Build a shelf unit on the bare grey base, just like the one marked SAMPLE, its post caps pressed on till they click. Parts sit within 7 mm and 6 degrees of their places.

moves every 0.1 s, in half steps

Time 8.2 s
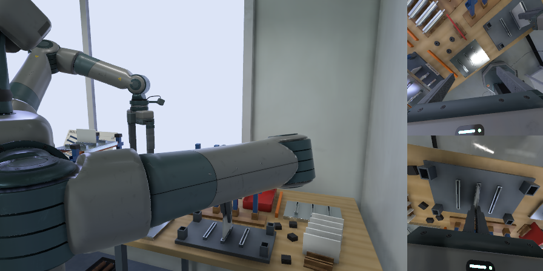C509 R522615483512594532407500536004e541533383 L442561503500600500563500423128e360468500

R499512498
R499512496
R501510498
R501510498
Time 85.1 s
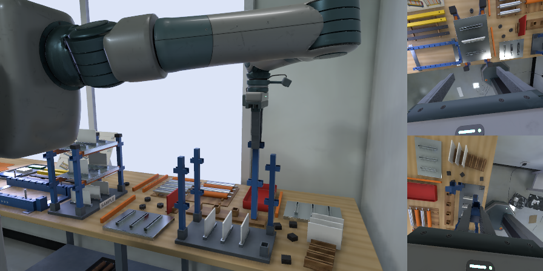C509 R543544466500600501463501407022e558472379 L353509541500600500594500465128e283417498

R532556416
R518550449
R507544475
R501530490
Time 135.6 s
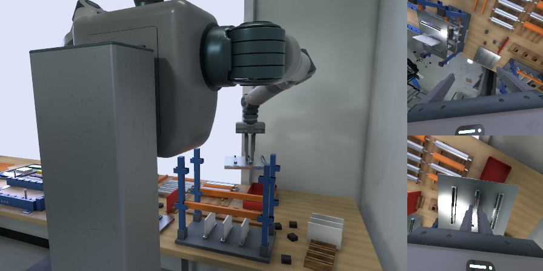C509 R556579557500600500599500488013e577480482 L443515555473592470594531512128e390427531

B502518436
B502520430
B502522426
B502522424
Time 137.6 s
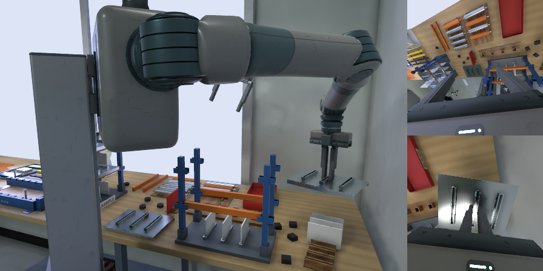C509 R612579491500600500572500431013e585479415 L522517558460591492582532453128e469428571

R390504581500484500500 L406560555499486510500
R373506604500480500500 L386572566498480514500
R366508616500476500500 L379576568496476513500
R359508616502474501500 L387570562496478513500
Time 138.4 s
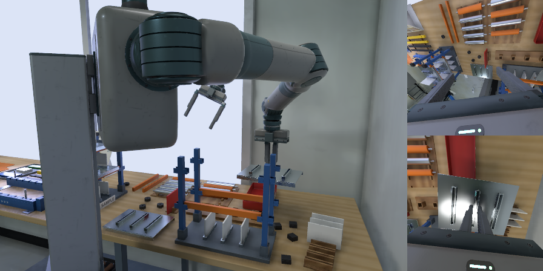C509 R566582523501600500588500453013e569482442 L493537577452586482585540467128e448442583

R336492537500478500500e445498562
R356492524500482500500e455508548 L494500500
R382494513500486500500e467512534 L497498497
R414496488501490502500
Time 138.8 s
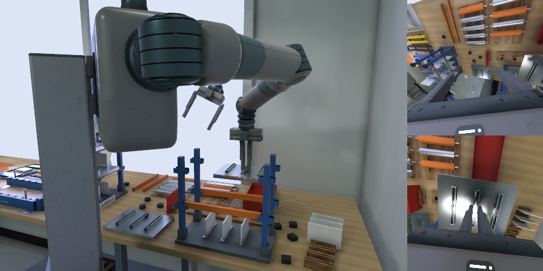C509 R543581528501600500593499463013e561481450 L491538577452586482585540467128e446444583

R439498460
R453502429
R457506403
R455510388
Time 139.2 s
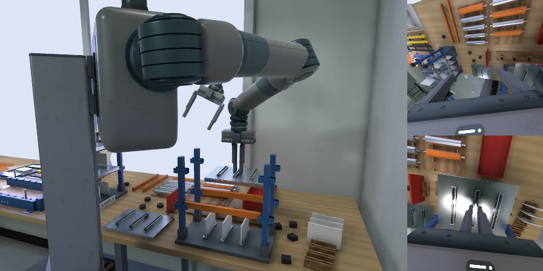C509 R535583517500600501593500464013e565478447 L492538577452586482585541467128e446444583

R454510381
R453510379
R453510379
R454510381
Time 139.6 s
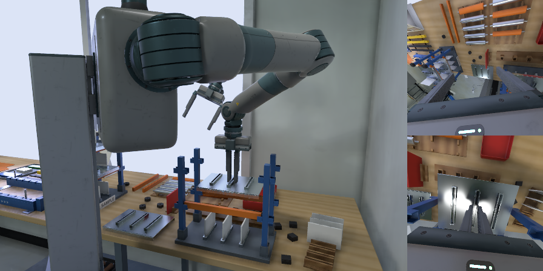C509 R527585498500600501593500464013e571474439 L491538577452586482585540467128e446444583

R459510389
R464508405
R471506427
R481502455
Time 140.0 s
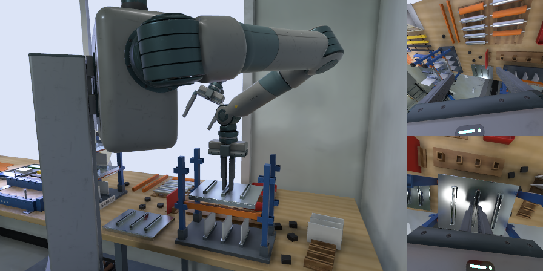C509 R522587483500600501593500464013e574473435 L491538577452586482585540467128e446444583

hold
R496498491
hold
R499496496
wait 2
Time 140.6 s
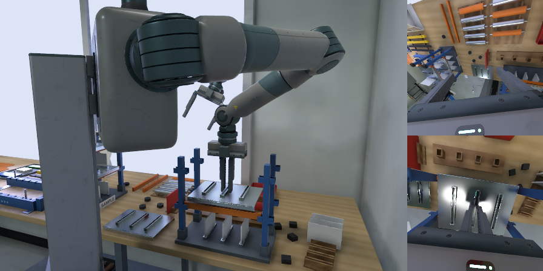C509 R521587482500600501593500464013e575473434 L491538577452586482585540467128e446444583

hold
L498494493
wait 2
L497496495
hold
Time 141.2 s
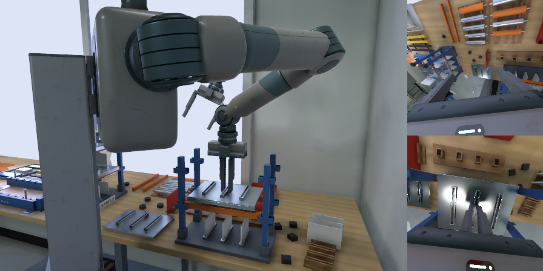C509 R521587482500600501593500464013e575473434 L491537577452586482585540467128e446444583

hold
R499498498
R501502498
R502506499499500498500
R502508499
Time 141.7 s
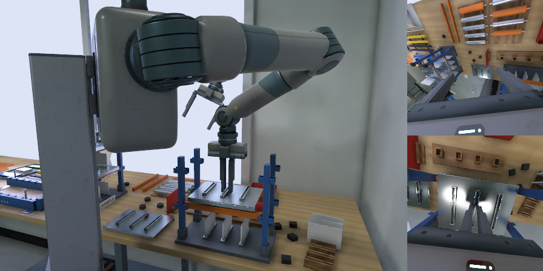C509 R521588482500600500593500464013e575474434 L491537577452586482585540467128e446444583

R502508499
R501510498e499504504
R499510498
R499510498
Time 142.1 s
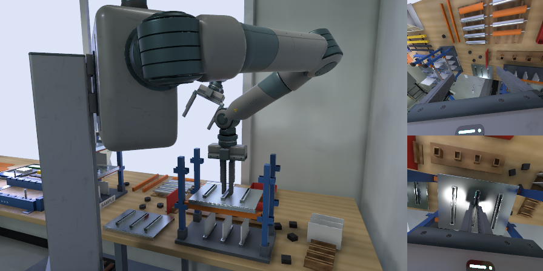C509 R522590482501600500593499464013e574475435 L491537577452586482585540467128e446443583

R499510496
R499510496
R499510498
R499510498
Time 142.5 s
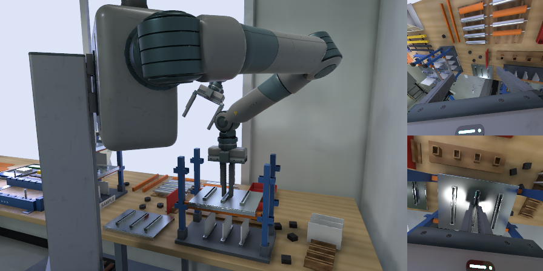C509 R522592482501600500593499464013e574476436 L491538577452586482585540467128e446443583

R499508498
R499506498
hold
hold
hold
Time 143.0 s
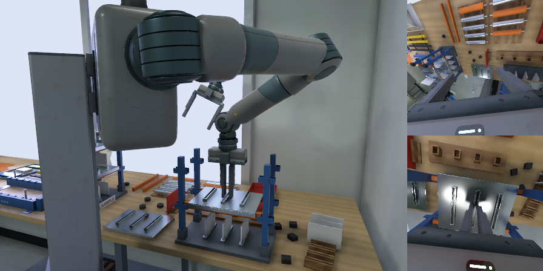C509 R522593482500600500593500464013e574477436 L491537577452586482585540467128e446443583

R499502498500502500516
hold
R499502498
hold
R499494496
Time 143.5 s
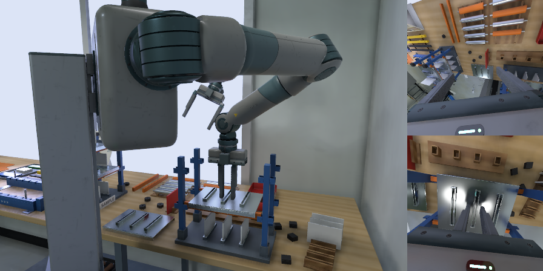C509 R522593482500600500593500463029e574478436 L491537577452586482585540467128e446443583

R499478496
R501458498500498500500
R509450507500496500500
R523450521500490500500
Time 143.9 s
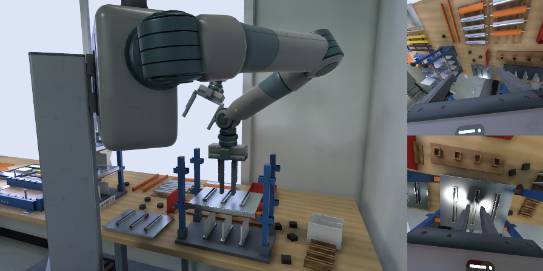C509 R522588482500600500593500464029e574474435 L491537577452586482585540467128e446443583

R552454546500480500500
R582454569500468500496e503470490
R612456583500454500500e509484484
R634456585500444500500e511498482
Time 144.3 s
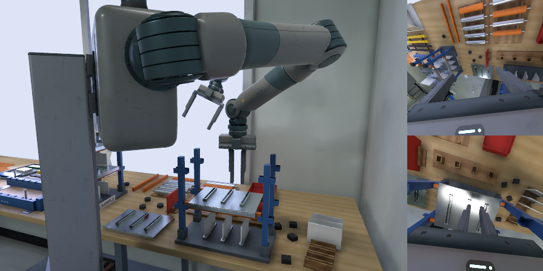C509 R534581492500600500598500479025e575469433 L491538577452586482585540467128e446443583

R654462572500436500500e517514476
R666472551502430501500e524526467
R672488515502426501500e532534453
R674504480502424499500e537538442
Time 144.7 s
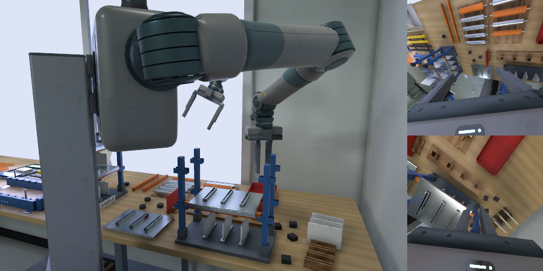C509 R560576502500600499599500517025e579472427 L491537577452586482585540467128e446443583

R666522447501424498500
R657538421501424498500
R642554403501426498500
R626566390501430498500
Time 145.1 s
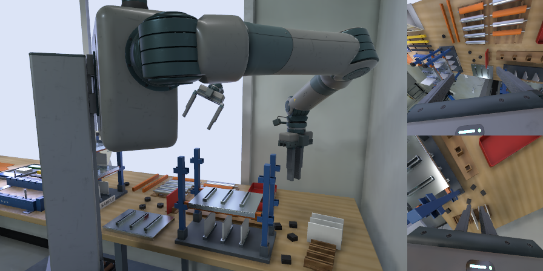C509 R587582492500600500583500556025e586479414 L491537577452586482585540467128e446443583

R603580384501434498500
R580586385500442500500
R553586401500452500500
R533578420500464500500
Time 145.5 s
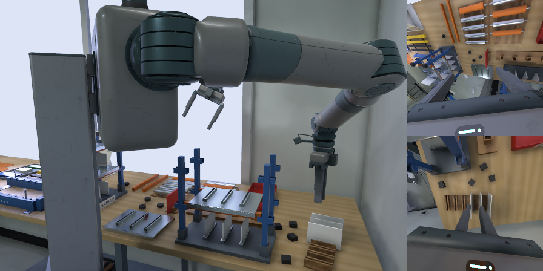C509 R602595474500600500559500581025e591488399 L491537577452586482585540467128e446443583

R517566449501478498500e502536478
R506552473501488498500e498532499
R501534488
hold
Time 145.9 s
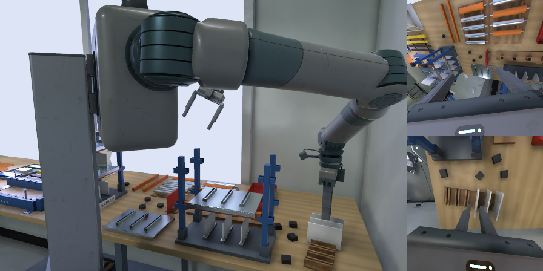C509 R604605468500600500550500586025e591493396 L491537577452586482585540467128e446443583

hold
R499500498500500500500
hold
hold
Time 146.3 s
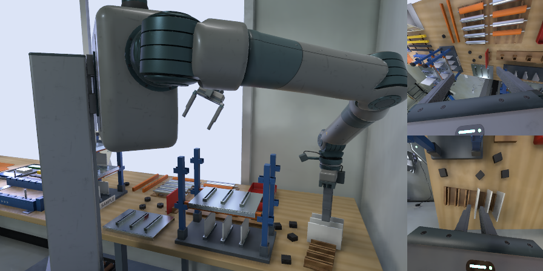C509 R604606468500600500550500586025e591494396 L491537577452586482585540467128e446443583

R497516503
R496534507
R496556507
R499568504
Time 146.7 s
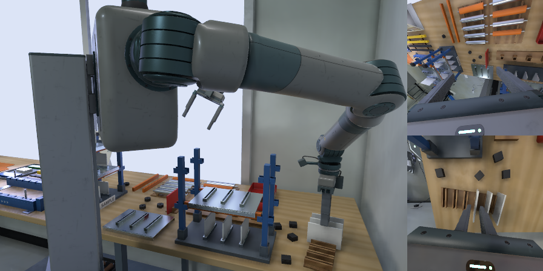C509 R604612469500600500550500587025e590498398 L491537577452586482585540467128e446443583

R500568500
R499560498
R499538498
hold
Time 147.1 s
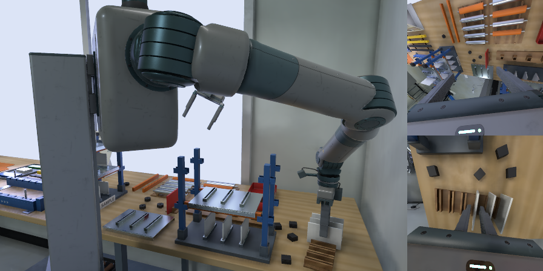C509 R604622469500600500550500586025e588505400 L491537577452586482585540467128e446443583

hold
R499500496500500500474
hold
hold
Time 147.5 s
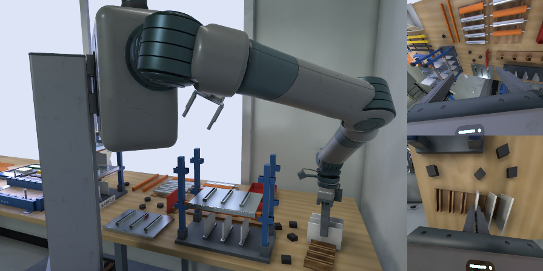C509 R604622469500600500550500587004e588506400 L491537577452586482585540467128e446443583

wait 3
R499472498
R497442497
R495406496500502500500
R487380496500508500500
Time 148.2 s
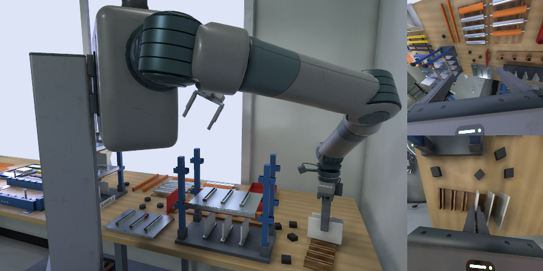C509 R604617469500600500550500586004e589501398 L491537577452586482585541467128e446443583

R473352494500524500500e519396476
R460330493500542500500e516376471
R446316493499560502500e509370474
R438310493499570502500e502368471
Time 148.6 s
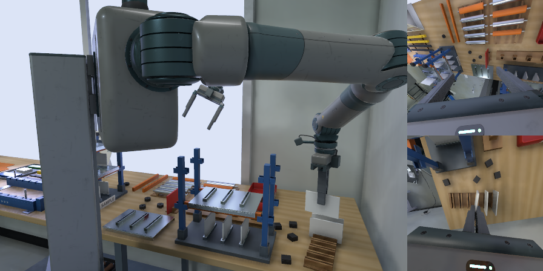C509 R599589469501600500566499575004e592481393 L491537577452586482585541467128e446443583

R429312495499578502500e493370479
R420316496499582502500e485372486
R413332500499582502500e479380494
R408352503499578502500e474390503
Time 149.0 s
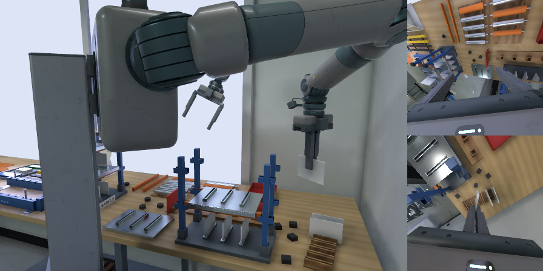C509 R587559469501600501592499539004e591459389 L491537577452586482585541467128e446443583

R407380507499568502500
R408406510499558502500
R407432513499550502500
R404454515500546500500
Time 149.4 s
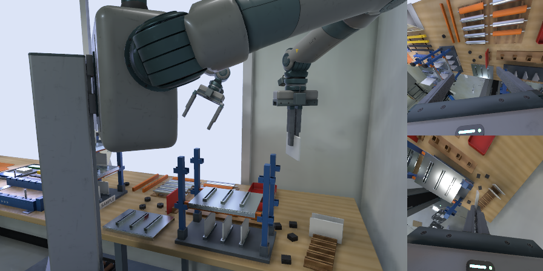C509 R572542471501600500600499504004e586445392 L491537577452586482585541467128e446443583

R402474516500542500500
R400490518500540500500
R399506519499536502500
R400520522500534500500e472486571
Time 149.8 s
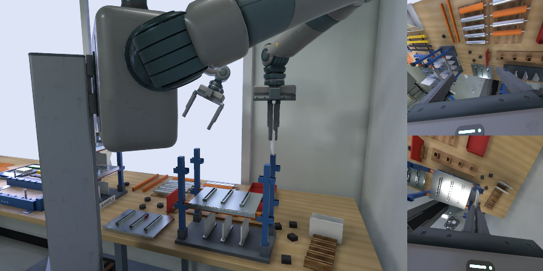C509 R556539474501600500598499481004e582439400 L491537577452586482585541467128e446443583

R396536523500530500500e469494583
R389550527502526501500e465504594
R373568531502518501500e460522613
R360586533e451538630
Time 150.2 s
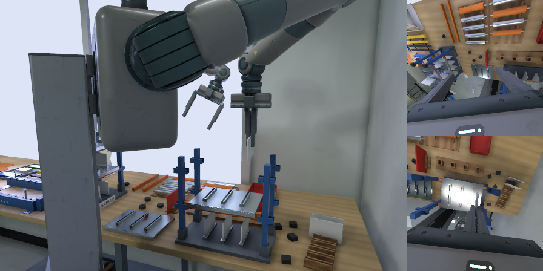C509 R538547479501600500594499466004e576438415 L491537577452586482585541467128e446443583

R353602536e442556641
R355610536e433570643
R372608533e448594620
R397600525e474624586
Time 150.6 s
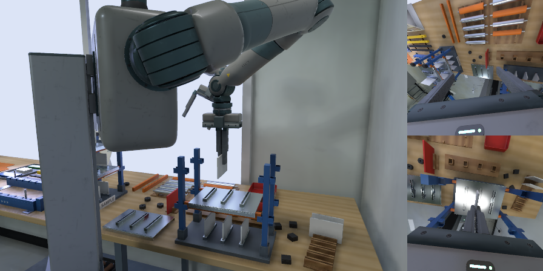C509 R515565486501600499593499464004e565449439 L491538577452586482585540467128e446443583

R434584515e499630548
R465566507e506602524
R487540501e506562510
Re503528503
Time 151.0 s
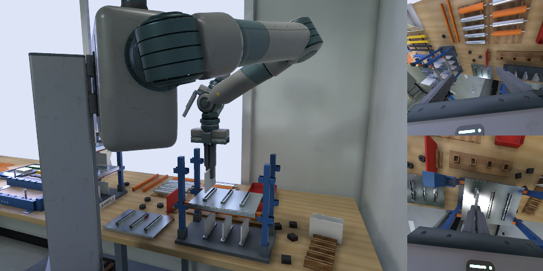C509 R507577488501600500593499464004e565466445 L492537577452586482585541467128e446443583

hold
R497500497500500500500
hold
hold
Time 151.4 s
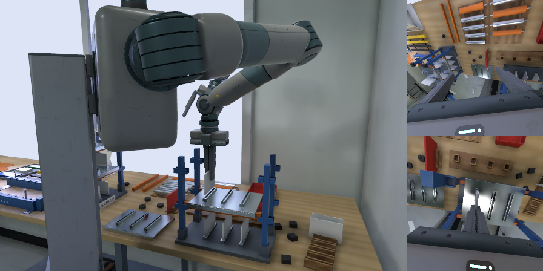C509 R506578488501600500593499464004e565467445 L491537577452586482585540467128e446443583

hold
R501498498
R501498498
hold
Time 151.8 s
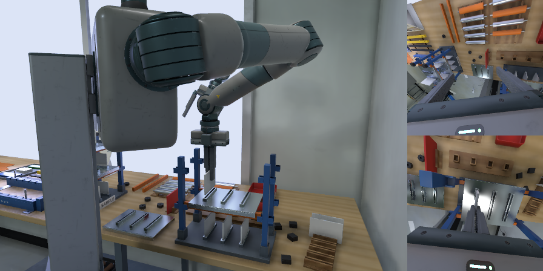C509 R506578488500600500593500464004e565467445 L491537577452586482585540467128e446443583

hold
R501500498
R501502498
R501506498
R498510499e504520499
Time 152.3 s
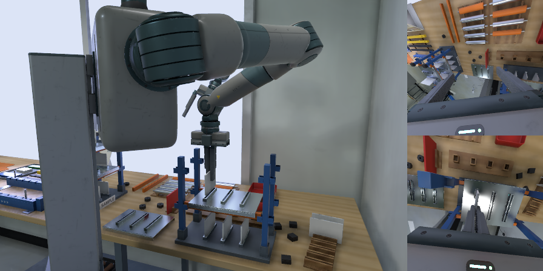C509 R507578488501600500593500464004e565468445 L491537577452586482585540467128e446443583

R499510498500502500500e510530494
R499510498e510538494
R499510498e515538490
R499512498e507530496
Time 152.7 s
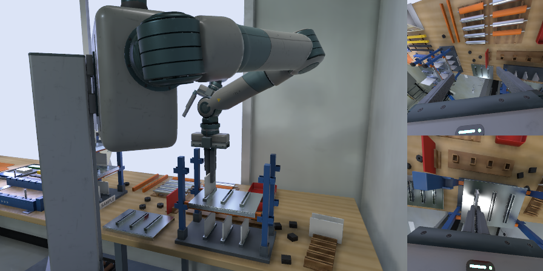C509 R507581488500600500593500464004e567473444 L491537577452586482585540467128e446443583

R499512496
R499512498
R499510498
R499512498
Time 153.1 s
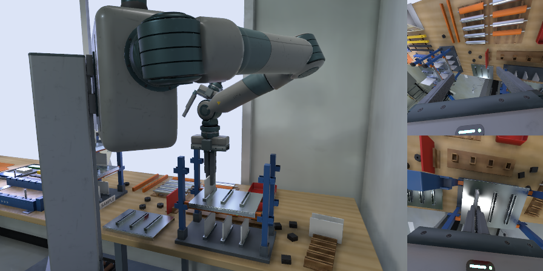C509 R507583488500600500593499464004e567476444 L491537577452586482585540467128e446443583

R499510498
hold
R499498498
hold
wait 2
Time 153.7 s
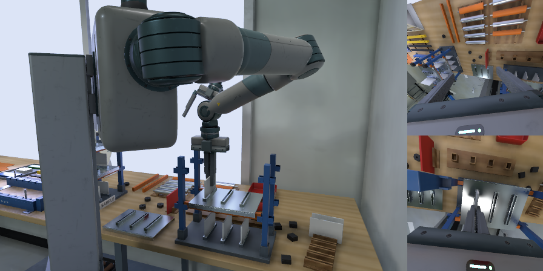C509 R507583488500600500593499464004e567476444 L491537577452586482585540467128e446443583

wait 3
R499498498502500501510
R499498496502500501506
hold
hold
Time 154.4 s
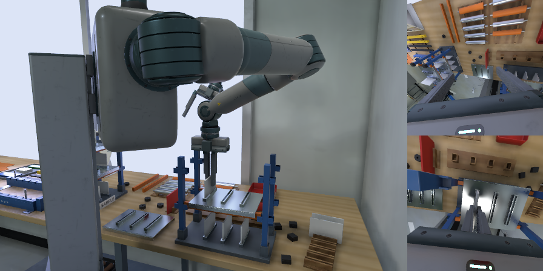C509 R507583488500600500593500463009e567476444 L491537577452586482585540467128e446443583

R499494498
R499474498
R499448498500500500517
R499428496
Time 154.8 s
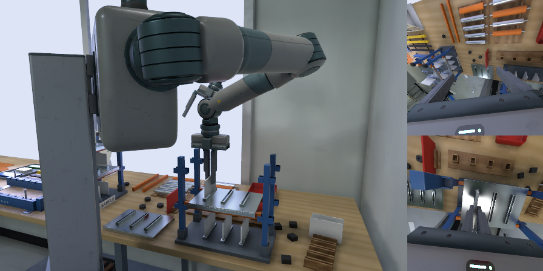C509 R507581488500600501593500464009e568474443 L491537577452586482585540467128e446443583

R504422495500498500500
R524436488500492500500
R553454480500484500500
R595472466500470500500
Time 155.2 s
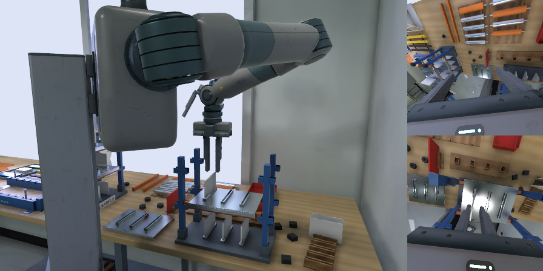C509 R509570488500600501594500466026e570466439 L491537577452586482585540467128e446443583

R631480454500460500500
R656488440500448500500e574482371
R666494432500440500500
R669504429500432500500
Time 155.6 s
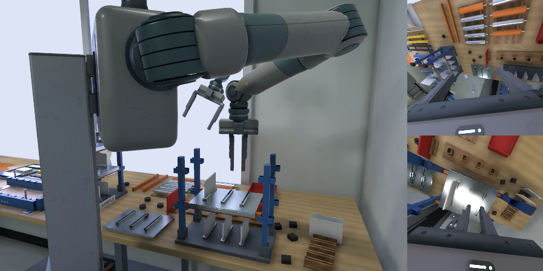C509 R534567479500600501600500493026e582463419 L492537577452586482585540467128e446443583

R667516431500426500500
R666540443498424499500
R664560463499422498500e528546421
R661578487501422498500e519564455
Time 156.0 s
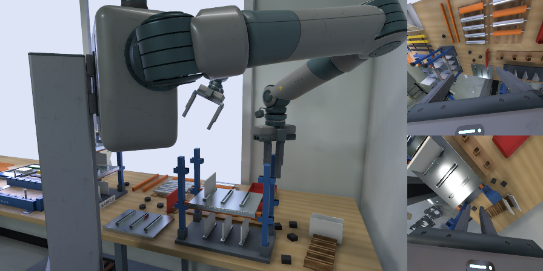C509 R561572470499600500594501534026e590468398 L491537576452586482585540467128e446443583

R659586509501424498500e511574484
R658594523501428498500e505586505
R653596532501434498500e495592526
R641592537501442498500e488592544
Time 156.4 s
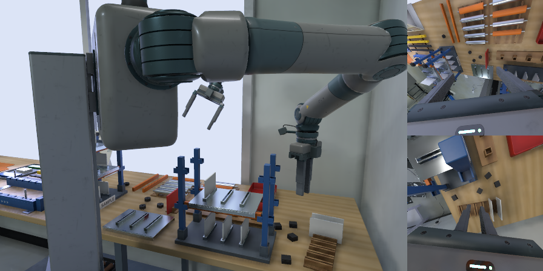C509 R588587473498600500572501569026e591480397 L491538577452586482585540467128e446443583

R627584538503450497500
R603570533503460497500
R578556526503470497500
R545546517
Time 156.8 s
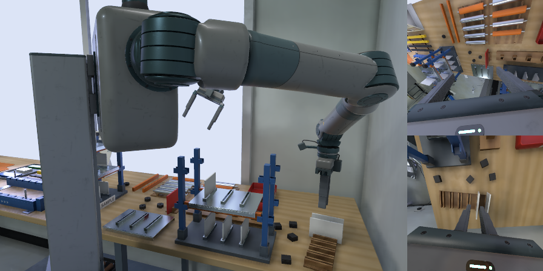C509 R606600478498600500553501585026e589493404 L491537577452586482585540467128e445443583

R520542510
R505528505
R499514502
R498504499
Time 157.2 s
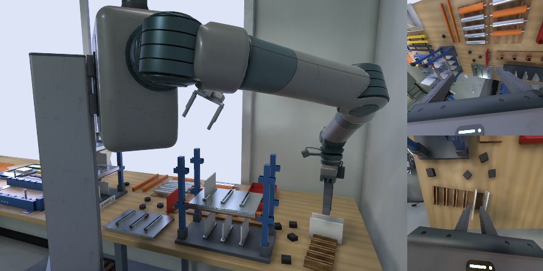C509 R609606479499600500550500586026e587498406 L491537577452586482585540467128e446443583

hold
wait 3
R496498499
hold
hold
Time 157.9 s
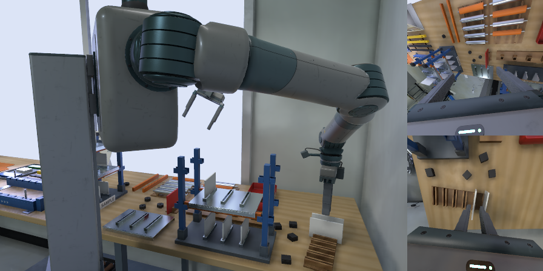C509 R609606480500600500550500586026e587499407 L491537577452586482585540467128e446443583

R496514493
R497534489498498499500
R497556487
R498568491
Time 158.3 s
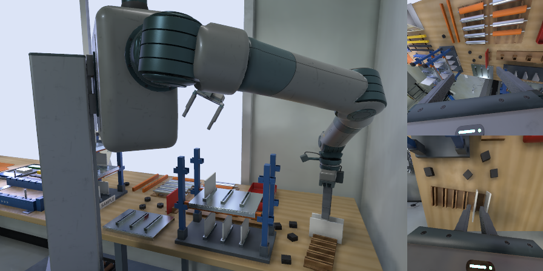C509 R609611479500600500550501587026e586502407 L491537577452586482585540467128e446443583

R497568495501500498500
R499558498
R499536498
hold
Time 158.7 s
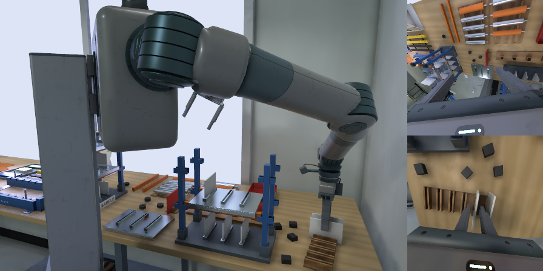C509 R609621478500600500550500587026e584509409 L491537577452586482585540467128e446443583

hold
R499500498500500500474
hold
hold
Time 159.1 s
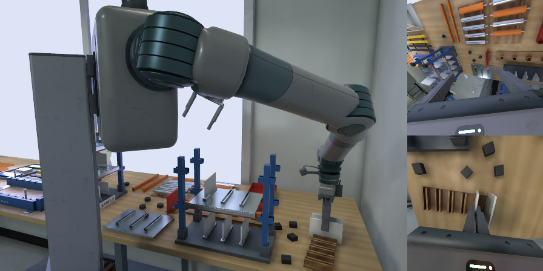C509 R609622478500600499550500587004e584510410 L491537577452586482585540467128e446443583

hold
hold
hold
R499472498
R499444498
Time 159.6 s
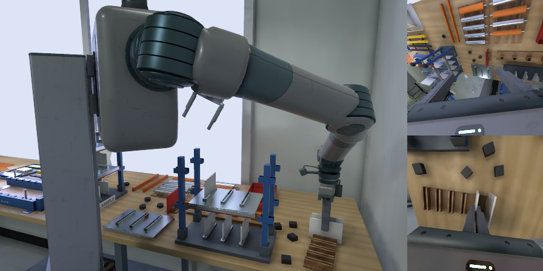C509 R609621478500600499550501587004e584509410 L491537577452586482585540467128e446443583

R499410496
R495386495500502500500
R491356495500512500500e525400478
R485334496500526500500e522384473
